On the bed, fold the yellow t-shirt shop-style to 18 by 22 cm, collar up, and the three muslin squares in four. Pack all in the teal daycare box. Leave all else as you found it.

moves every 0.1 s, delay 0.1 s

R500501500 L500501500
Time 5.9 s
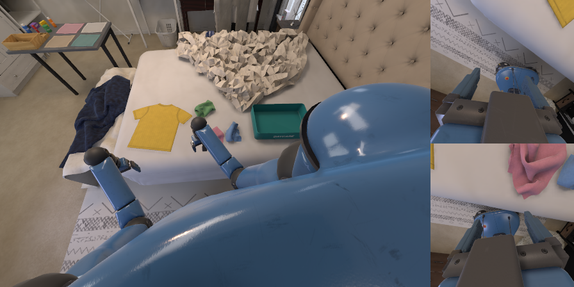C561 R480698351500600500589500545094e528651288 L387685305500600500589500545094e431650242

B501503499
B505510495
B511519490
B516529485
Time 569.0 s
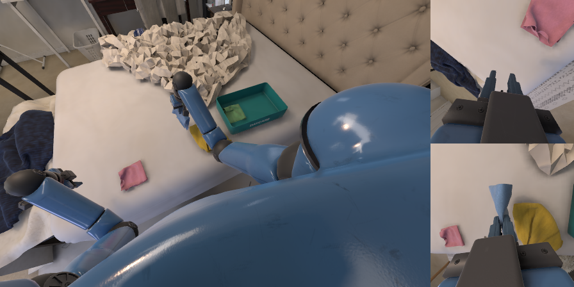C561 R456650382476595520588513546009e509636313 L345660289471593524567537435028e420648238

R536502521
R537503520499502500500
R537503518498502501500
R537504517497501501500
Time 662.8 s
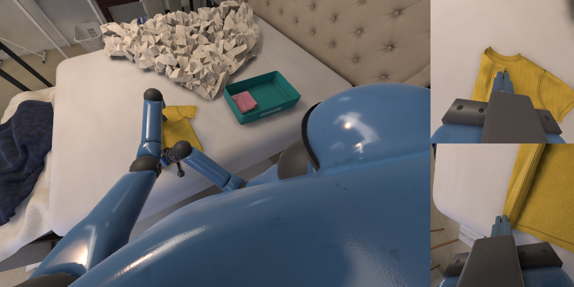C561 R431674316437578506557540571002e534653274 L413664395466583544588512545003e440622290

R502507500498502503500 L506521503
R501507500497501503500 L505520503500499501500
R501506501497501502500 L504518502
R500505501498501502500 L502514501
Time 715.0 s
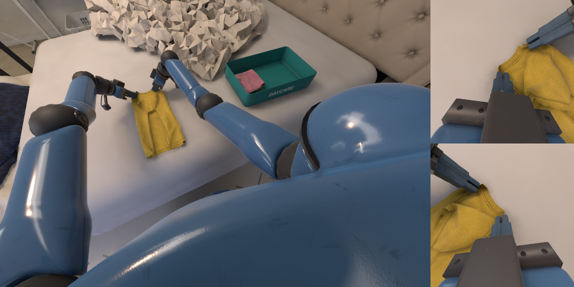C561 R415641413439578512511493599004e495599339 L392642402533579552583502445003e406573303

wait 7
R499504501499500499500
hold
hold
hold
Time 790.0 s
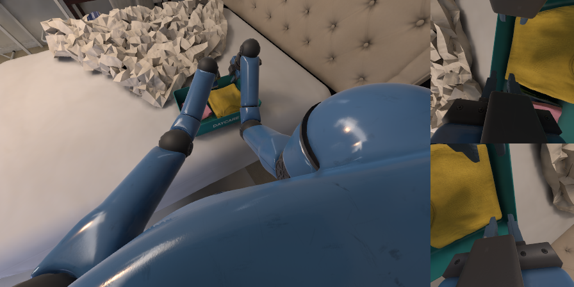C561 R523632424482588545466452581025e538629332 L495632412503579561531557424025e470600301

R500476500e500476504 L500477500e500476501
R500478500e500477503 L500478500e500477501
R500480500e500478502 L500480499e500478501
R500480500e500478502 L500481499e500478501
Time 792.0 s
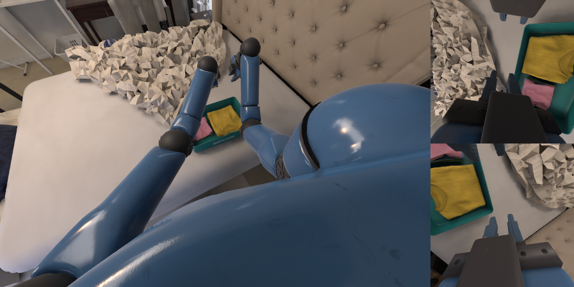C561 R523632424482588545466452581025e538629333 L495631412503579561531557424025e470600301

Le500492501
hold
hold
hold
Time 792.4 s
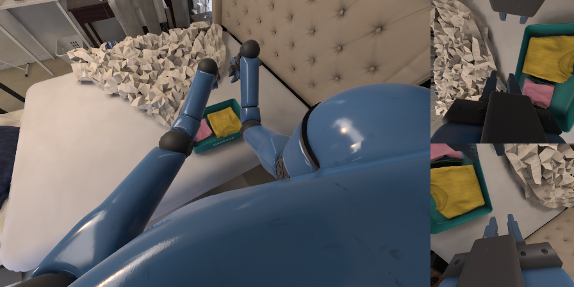C561 R523633424482588545466452581025e538628332 L495633412503579561531557424025e470599301

hold
R498500496500500501500 L497500495500499499500
R496500492500501501506 L493500490500498499505
R493501486500502502500 L486502483500497499500
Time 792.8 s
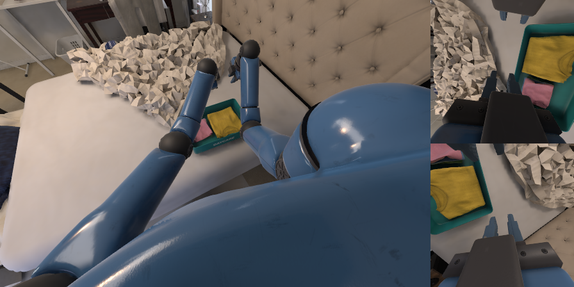C561 R523633423481588544467452581025e538629332 L494633411503579561532557424025e469600300

R490502482499503503511 L480502476500496498511
R488502478499503503500 L477503470499495497500
R487502475499503503506 L475503468499494497506
R486503474499504504500 L474504467500493497500
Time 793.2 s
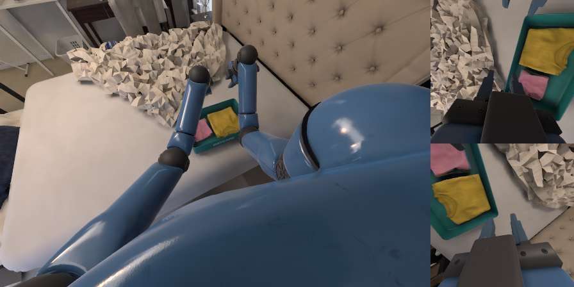C561 R518634415479587545473451583042e537633327 L486633400502579561539555426042e465614293

R486503474499504504506 L474504468500493498506
R485504474498504504500 L474505468499494498500
R485504474498504504506 L473504468499494497505
R484504473499503504500 L473505468500493497500
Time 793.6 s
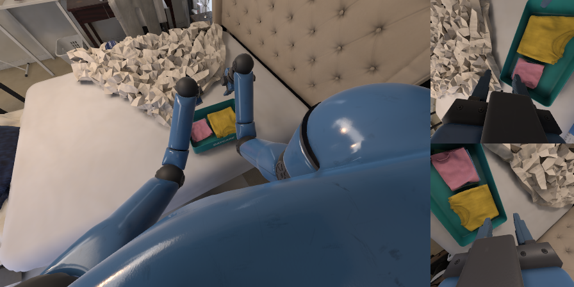C561 R512635403477587544481451585054e534638319 L474634386500579561548553430053e460627284

R483504473499503503506 L473505468500493497506
R483505472499504503500 L473505468499494497500
R483505472499504504506 L473505468499494498506
R483505472498503504500 L473506469499493498500
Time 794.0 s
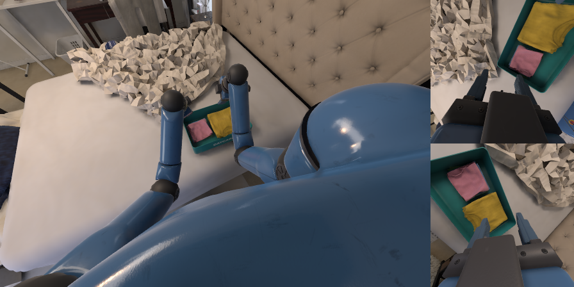C561 R505636391475586545488451587066e532643311 L462636372497580560557551435065e454636274

R483505472498503504504 L473506469500493497504
R482505472499504504500 L473506469500494497500
R481505472499504504503 L473506469499494497504
R480505471499503504500 L473506470499494497500
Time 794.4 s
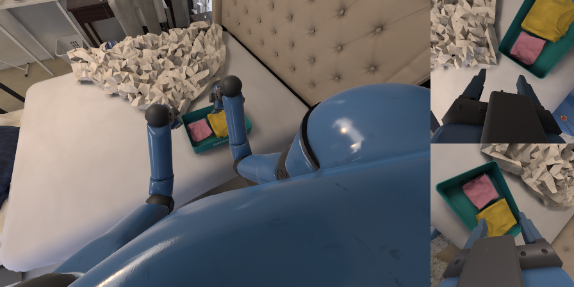C561 R497638379473585545496452588073e531647302 L450638358495580560565548441073e449643263

R480506470499503504505 L473506470500494498504
R480507470498504504500 L472507469500493498500
R480507470498504504503 L472507469499493497504
R480507469499503504500 L473507470499494497500
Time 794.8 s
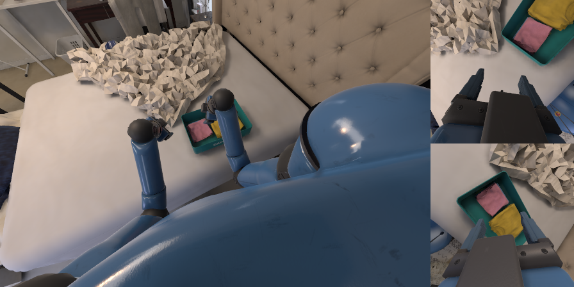C561 R488640366470584545504454589081e531650292 L438640345493580559572545448081e445648252

R478508469499503504505 L473508470500494497504
R478508469499504504500 L473508469500493497500
R478508468499504503503 L472508470499493498504
R477508467498503504500 L472508470499494498500
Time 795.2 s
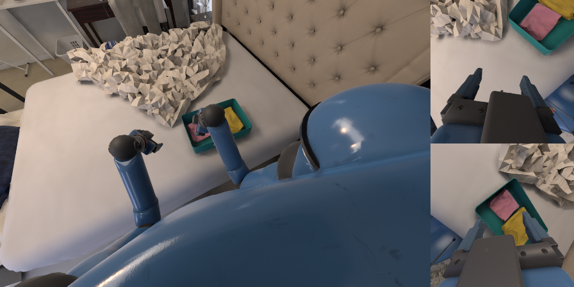C561 R478643352468583546512456589089e532652282 L426643331491581558579541455089e442651241

R477509468498503504504 L473509471500494497503
R478509471499503504500 L475508473500494497500
R481508474499503503500 L478507476499495498500
R486506481499502502500 L484506483499496499500
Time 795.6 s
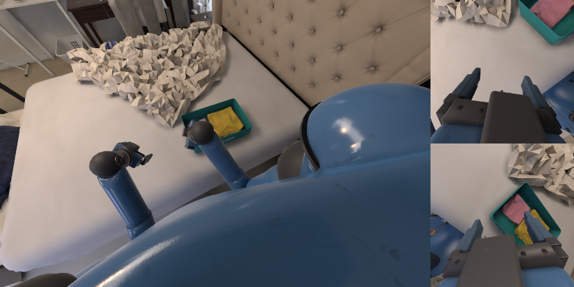C561 R468647339466582546519458589093e535653275 L414646319489582557584538462092e442653231

R491504488499501502500 L490505490
R496502495 L496502496500499500500
L499501499
R500501500
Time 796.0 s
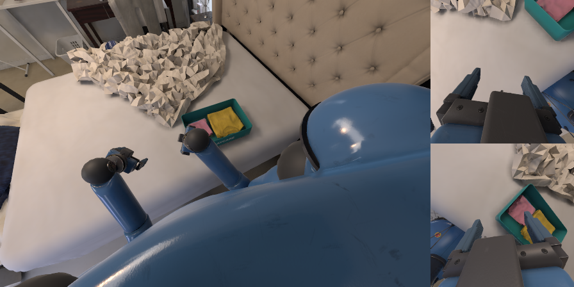C561 R465648334465582546521459589093e536653273 L410647315488582556586537464092e442653228

hold
R501501500
R504501504500501499500
R508501509499503499500
R514502515498506499500
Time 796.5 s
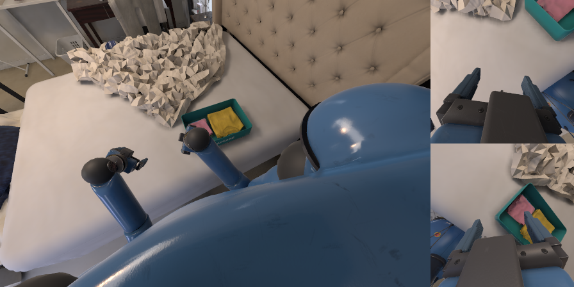C561 R466648335466582546522459589093e535653274 L410647315488582556586537464092e442653228

R520503521498508498500
R524503525498510498500
R527504527497511497497
R528504528497511497500
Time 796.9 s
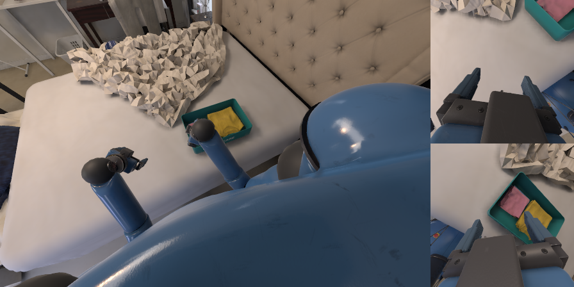C561 R475648345474584547532462587093e534653276 L410647315488582556586537464092e442653228

R527505528497511497500
R527506528497512497500
R527506527497512497496
R527507526497512497500
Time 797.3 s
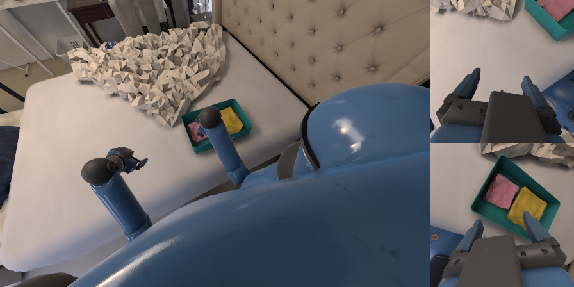C561 R487650357486588546546465582087e532652281 L410647315488582556586537464092e442653228

R526507526497512497500
R526508526497512497500
R526508526497512497497
R526509525497512497500
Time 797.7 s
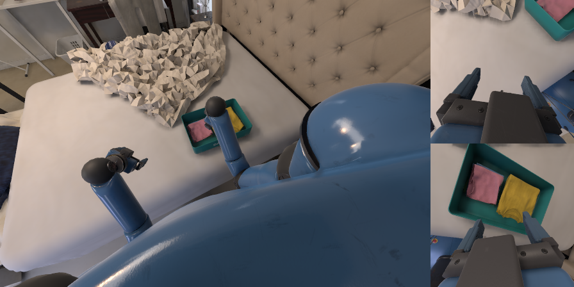C561 R499653369497590543558467574084e531651288 L410647315488582556586537464092e442653228

R526509525497512497500
R527510526497513496500
R528512527496514496497
R529515527496515496500
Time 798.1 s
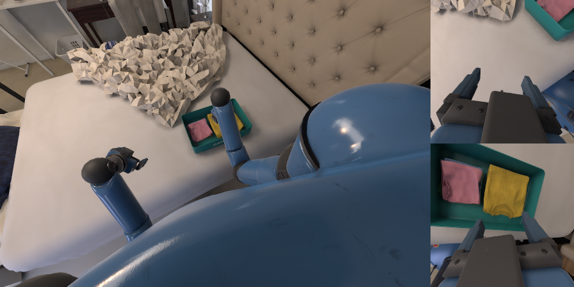C561 R511657380510592537570467563081e531649296 L410647315488582556586537464092e442653228

R530517527496515496500
R529518525496515497500
R526520523497514497496
R522522520497511497500
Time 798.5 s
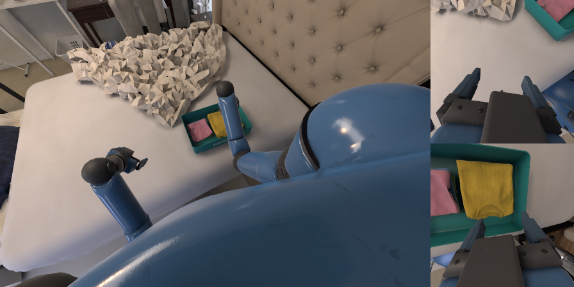C561 R524665391522594527581467548077e531646305 L410647315488582556586537464092e442653227

R518523517498509497500
R514525513499507498500
R511529510499505499500
R509533508499503499500
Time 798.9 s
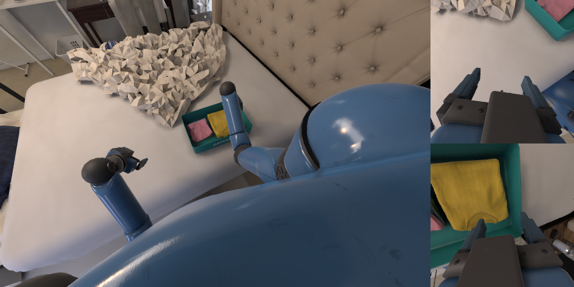C561 R532675398528594520586466538077e532643311 L410647315488582556586537464092e442653227

R508536507500502499500
R506536505500502500500
R503533504
R502525502
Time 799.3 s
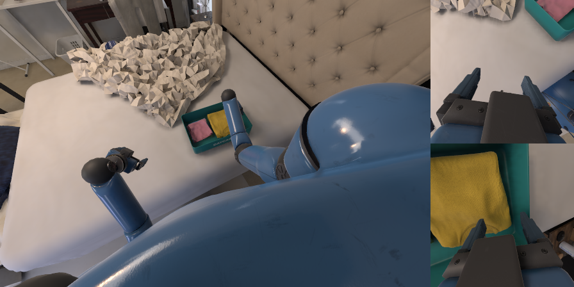C561 R535690401530594518587466536077e533642312 L410647315488582556586537464092e442653227

R501517500
R500509499
hold
hold
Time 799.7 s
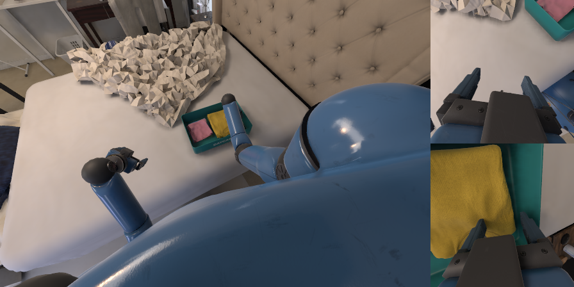C561 R535696401530594518587466536077e533642312 L410647315488582556586537464092e442653228

R500501500499500501500
R500501500499501502500
R500501501498501504500
R499501500497500506500
R499502500497499507500
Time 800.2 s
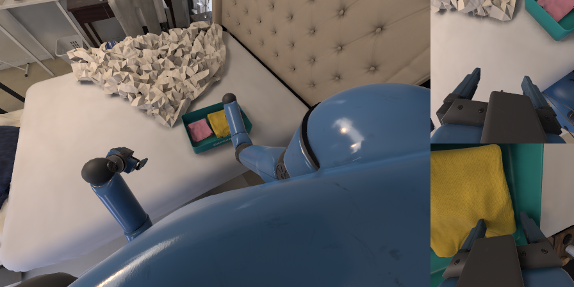C561 R535696401527595516588469535077e534642313 L410647315488582556586537464092e442653227

R499502500497500508500
R500503500496500508500
R500504500496499508500
R500507500497499508500
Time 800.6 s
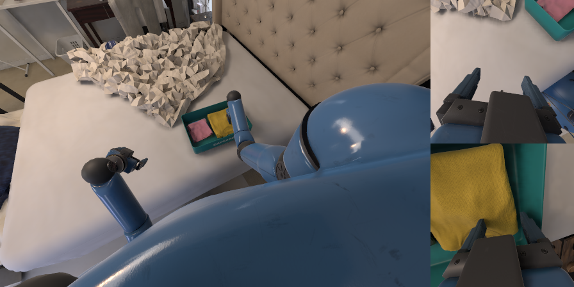C561 R535697401515598511591481537077e536641315 L410647315488582556586537464092e442653228

R500509499497500508500
R500510500498500506500
R500509500498500504500
R500508500499500503500
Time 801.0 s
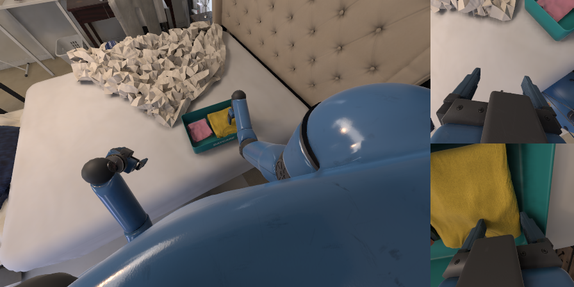C561 R535700401504600507592493538077e538640317 L410647315488582556586537464092e442653227

R500508500499500502500
R500506500
R500504500
hold
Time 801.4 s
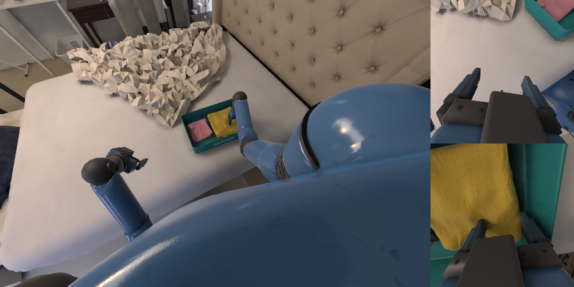C561 R535703401501600505592497538077e539639319 L410647315488582556586537464092e442653228

hold
hold
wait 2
R500503501500499503500
R500504501499499505495
